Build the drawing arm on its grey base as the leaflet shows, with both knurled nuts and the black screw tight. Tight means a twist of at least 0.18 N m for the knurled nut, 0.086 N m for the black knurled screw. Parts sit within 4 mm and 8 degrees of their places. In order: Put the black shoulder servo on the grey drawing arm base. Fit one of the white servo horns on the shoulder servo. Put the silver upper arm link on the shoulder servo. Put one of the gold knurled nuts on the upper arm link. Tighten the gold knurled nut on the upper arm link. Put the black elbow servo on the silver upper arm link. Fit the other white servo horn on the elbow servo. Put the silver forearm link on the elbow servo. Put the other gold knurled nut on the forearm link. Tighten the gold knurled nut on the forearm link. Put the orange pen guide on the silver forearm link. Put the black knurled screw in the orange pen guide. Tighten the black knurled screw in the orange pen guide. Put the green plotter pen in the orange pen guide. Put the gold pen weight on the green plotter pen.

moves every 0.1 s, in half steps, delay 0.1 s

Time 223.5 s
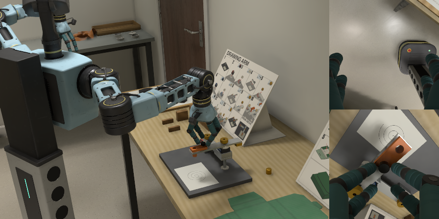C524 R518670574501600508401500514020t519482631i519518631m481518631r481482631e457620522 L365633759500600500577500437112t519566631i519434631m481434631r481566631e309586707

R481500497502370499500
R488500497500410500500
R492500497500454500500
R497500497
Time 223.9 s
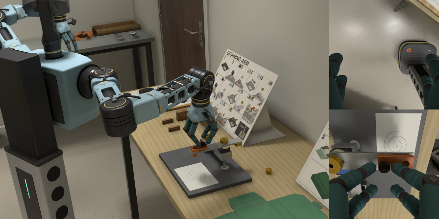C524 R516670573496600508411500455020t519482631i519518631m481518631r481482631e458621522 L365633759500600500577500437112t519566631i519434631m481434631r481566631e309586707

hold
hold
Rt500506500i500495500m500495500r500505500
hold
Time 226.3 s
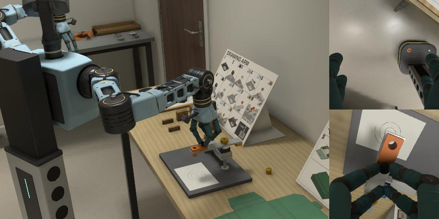C524 R521670571508600504451500587010t518488631i519514631m481506628r481494628e457619522 L365633759500600500577500437112t519566631i519434631m481434631r481566631e309586707

R502500480502628499500t501511495i500482492m500491495r500509495e501494502
R498500479500630500500e500494500
R494500481500630500500
R491500484500622500500
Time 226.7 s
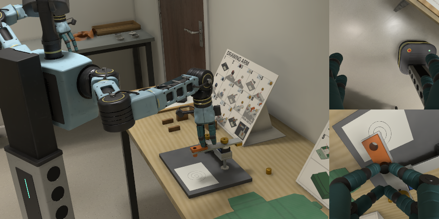C524 R522670567508600497539500592010t519488631i519514631m481505628r481494628e457617522 L365633759500600500577500437112t519566631i519434631m481434631r481566631e309586707

R493500488500584500500t500512495i499480491m500490495r500511495
R495500493500542500500
hold
Rt500509497i499485494m500495498r500506497
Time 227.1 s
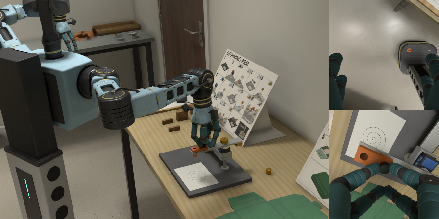C524 R521670566506600494570500572010t519488631i519514631m481505628r481494628e457616522 L365633759500600500577500437112t519566631i519434631m481434631r481566631e309586707

Rt500505499i499490497m500500499r500501500
R499500498500508500500i499490496
R493500494500544500500t500506498i499490496m500499499
R488500492500586500500i499491496m500499500e503500501
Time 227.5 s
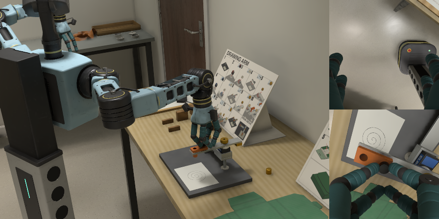C524 R520670566506600493576500565011t519487631i519514631m481507628r481493629e457616522 L365633759500600500577500437112t519566631i519434631m481434631r481566631e309586707

R484500492500614500500i499490497m500498500r500502499e503500501
R482500494500626500500t500508497i499488495m500496499r500504498e505500502
R480500498500628500500t500509497i499487495m500494498r500505498e500494500
R478500500500628500500t500509496i499485494m500493497r500506497e500496500
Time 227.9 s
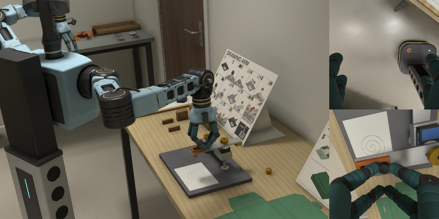C524 R517670565500600491600500497010t519487631i519514631m481507629r481494629e457616523 L365633759500600500577500437112t519566631i519434631m481434631r481566631e309586707

R480500504500628500500t500510496i499484493m500493496r500507496e500498500
R483500507500628500500t500511496i499483492m500492496r500508496e500496500
R485500511500628500500t500510496i499483492e500498500
R487498514500628500500i499483492r500508496e500498500
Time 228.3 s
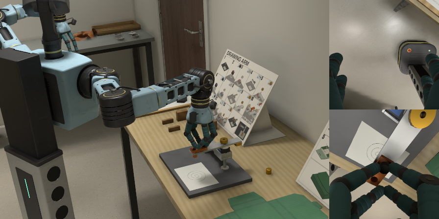C524 R514670566493600494568500426010t519487631i519513631m481506628r481494628e457615523 L365633759500600500577500437112t519566631i519434631m481434631r481566631e309586707

R490498517500628500500i499483492e500498500
R494498518500628500500e500496500
R499500518500628500500e497494499
R501500517500622500500e497496499
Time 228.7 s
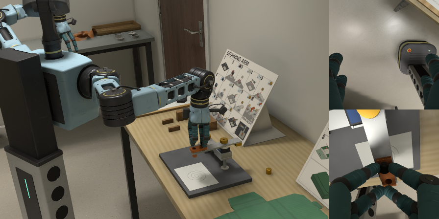C524 R513670570491600500495500400010t519487631i519513631m481506628r481494628e458614523 L365633759500600500577500437112t519566631i519434631m481434631r481566631e309586707

R500500511500588500500
R500500506500548500500t500508497i499487495m500494497r500507497
R501500502500518500500t500503499i500495498m500498499r500502499
Rt500499500i500501500m500501500r500499500
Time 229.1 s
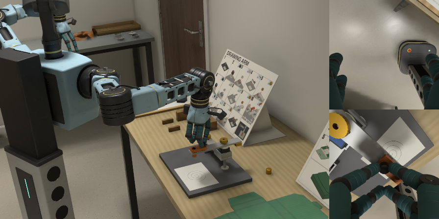C524 R513670571492600504456500410010t519487631i519514631m481506628r481494628e457614523 L365633759500600500577500437112t519566631i519434631m481434631r481566631e309586707

Rt500497500i500503500m500503500r500497500
Rt500495500i500504500m500504500r500496500
hold
Ri500501500m500504501r500496501
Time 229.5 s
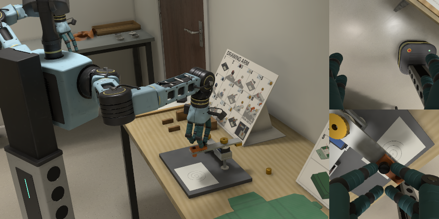C524 R514670571492600504456500410020t519482631i519518631m481510628r481490629e458614523 L365633759500600500577500437112t519566631i519434631m481434631r481566631e309586707

Rm500505502r500495502
Rm500506502r500494502
Rm500505502
Rm500504501r500496501
hold
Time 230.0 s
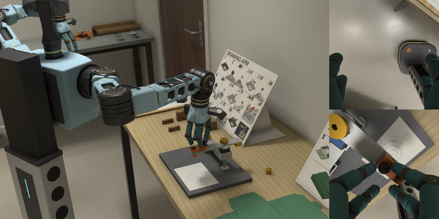C524 R514670571492600504456500410020t519482631i519518631m481517631r481483631e458614523 L365633759500600500577500437112t519566631i519434631m481434631r481566631e309586707

hold
R496498491500454500500
R494496485500408500500r500499500
R496496480500376500500e499508498
R499498481500370500500e502512499
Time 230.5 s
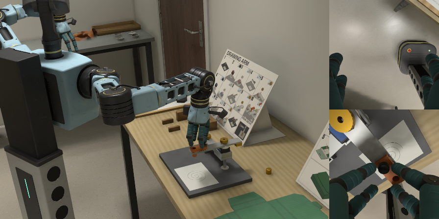C524 R513670569491600500498500400020t519482631i519518631m481517631r481482631e457614523 L365633759500600500577500437112t519566631i519434631m481434631r481566631e309586707

R503500481500368500500
R507500482500366500500
R511500485500366500500e500502500
R514498487500366500500e503506501
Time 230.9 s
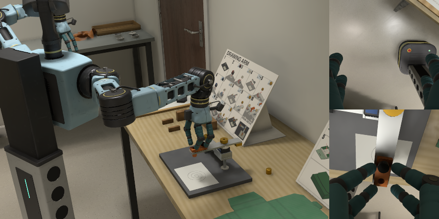C524 R514670566494600494573500431020t519482631i519518631m481518631r481482631e457615523 L365633759500600500577500437112t519566631i519434631m481434631r481566631e309586707

R516498491500368500500e503506501
R517500493500368500500e500506500
R518500497500366500500e500506500
R518500501500366500500e500504500
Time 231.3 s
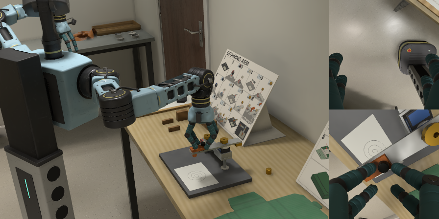C524 R517670565500600491600500497020t519482631i519518631m481518631r481482631e457616522 L365633759500600500577500437112t519566631i519434631m481434631r481566631e309586707

R516498506500366500500e497502499
R515500509500368500500e500506500
R514498512499368498500e497508499
R511498515499366498500e500508500
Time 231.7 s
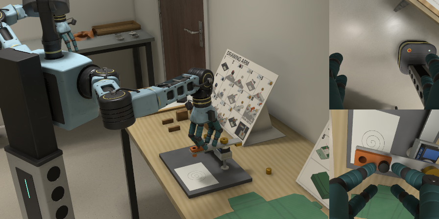C524 R521670567507600495562500578020t519482631i519518631m481518631r481482631e457617522 L365633759500600500577500437112t519566631i519434631m481434631r481566631e309586707

R507500517500366500500e497510497
R503502516500374500500
R500502511500414500500
R498500505500456500500
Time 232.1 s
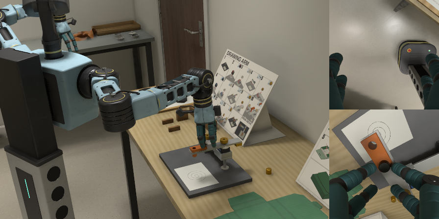C524 R522670569509600500497500600020t519482631i519518631m481518631r481482631e457618522 L365633759500600500577500437112t519566631i519434631m481434631r481566631e309586707

hold
hold
hold
Rt500505500i500495500m500496500r500505500
hold
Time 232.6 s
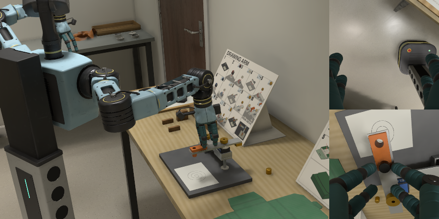C524 R522670570509600501486500599020t519482631i519518631m481517631r481482631e457618522 L365633759500600500577500437112t519566631i519434631m481434631r481566631e309586707

Rt500505500i500495500m500496500
Rt500501500i500499500m500496500r500505500
Rt500504499i500494498m500496499r500504499
Rt500509496i500487494m500490495r500510495
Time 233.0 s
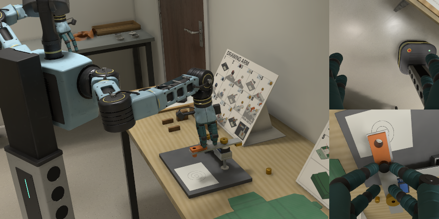C524 R522670570508600501486500599013t519486632i519515632m481512631r481488631e457618522 L365633759500600500577500437112t519566631i519434631m481434631r481566631e309586707

Rt500513494i500480491m500484492r500516492
Rt500513494i500480491
Ri500480491m500489495r500511495
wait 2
R499498492500546500500
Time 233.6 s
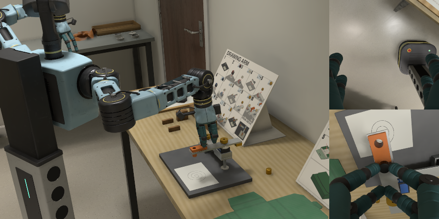C524 R522670570509600501486500599010t519487631i519514631m481506628r481494628e457618522 L365633759500600500577500437112t519566631i519434631m481434631r481566631e309586707

R498498486500590500500e500494500
R495498483500620500500e500494500
R492500482500628500500e500494500
R489500483499630498500e500494500
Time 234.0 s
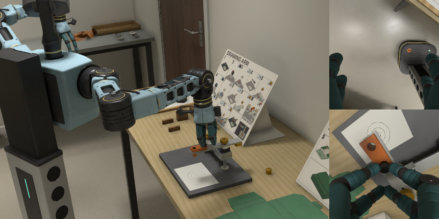C524 R521670567507600496548500588010t518487631i519514631m481506628r481494628e457617522 L365633759500600500577500437112t519566631i519434631m481434631r481566631e309586707

R485500485499630498500e500496500
R482500488500628500500e500496500
R482498493500628500500e503494501
R481498495500630500500e503496501
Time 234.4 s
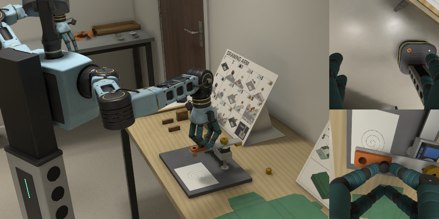C524 R519670565503600492593500536010t518487631i519514631m481506628r481494628e457616522 L365633759500600500577500437112t519566631i519434631m481434631r481566631e309586707

R480500500500630500500e503496501
R479500502500630500500e503498501
R483500505500622500500
R487500505500588500500
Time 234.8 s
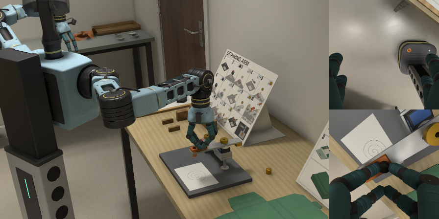C524 R515670565496600492586500450010t518487631i519514631m481506628r481494628e457616523 L365633759500600500577500437112t519566631i519434631m481434631r481566631e309586707

R493500503500550500500t500509496i500484493m500492496r500508496
Rt500503499i500495498m500497499r500503499
Rt500499500i500501500m500501500r500499500
Rt500497500i500503500m500503500r500497500
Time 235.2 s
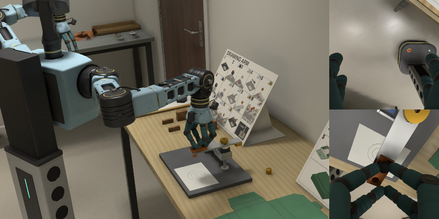C524 R514670566494600493573500432011t518487631i519514631m481506628r481494628e457615523 L365633759500600500577500437112t519566631i519434631m481434631r481566631e309586707

Rt500497500i500504500m500504500r500496500
hold
Ri500501500m500504501r500496501
Rt500499500m500505502r500494502
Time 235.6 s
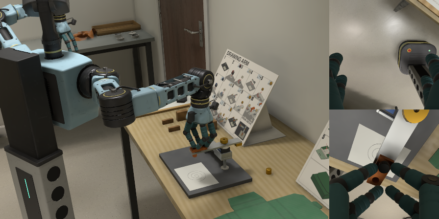C524 R514670566494600493573500432018t518483631i519518631m481511629r481489629e457615523 L365633759500600500577500437112t519566631i519434631m481434631r481566631e309586707

Rm500506502r500494502
Rm500505502r500495502
Rt500499500m500504501r500496501
hold
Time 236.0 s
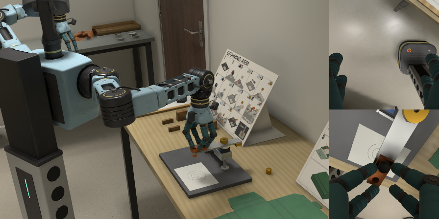C524 R514670566494600493573500432019t518482631i519518631m481517631r481483631e457615523 L365633759500600500577500437112t519566631i519434631m481434631r481566631e309586707

Ri500501500
hold
Rt500504500i500495500m500496500r500505500
Ri500495500r500505500
Rt500504500i500495500
Rt500505500i500499500m500496500r500505500
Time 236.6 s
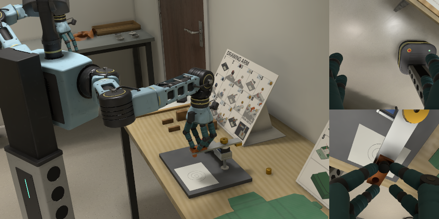C524 R514670566494600493573500432013t518485631i519515631m481514631r481487631e457615523 L365633759500600500577500437112t519566631i519434631m481434631r481566631e309586707

Rt500499500m500496500r500505500
Rt500499500m500496500
Rm500496500r500505500
Rm500496500r500505500
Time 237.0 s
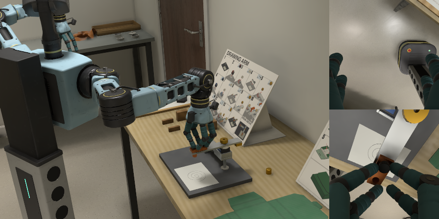C524 R514670566494600493573500432014t518485631i519515632m481510631r481492631e457615523 L365633759500600500577500437112t519566631i519434631m481434631r481566631e309586707

Rm500496500
Rm500496500r500503500
Rt500506498i500491497m500494497r500507497
Rt500515494i500477490m500480489r500521488
Rt500522488i500466479m500470478r500531477
Rt500523487i500465477m500468476r500533475
Rt500523487i500465477m500468476
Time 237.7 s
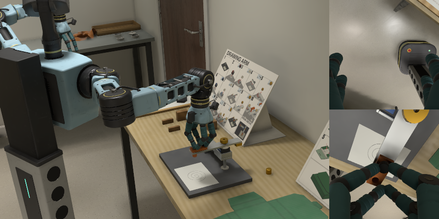C524 R514670566494600493573500432009t518488630i519513631m481506630r481496630e458615523 L365633759500600500577500437112t519566631i519434631m481434631r481566631e309586707

Rt500522488m500468477
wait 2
R496498502502524499500
R493498505502546499500
R492498508500562500500
